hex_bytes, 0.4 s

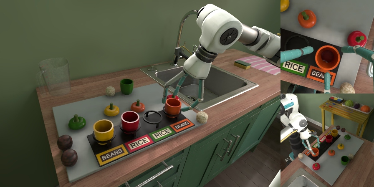R 154 355 528, -23 95 21, 93 16 33, 75, tips 0 -44 199, 38 22 200, -38 22 199. Camera 444, 3 53 85, 100 -6 0

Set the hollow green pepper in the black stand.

AB664A6D47FC80281B918800800800800800800800800800
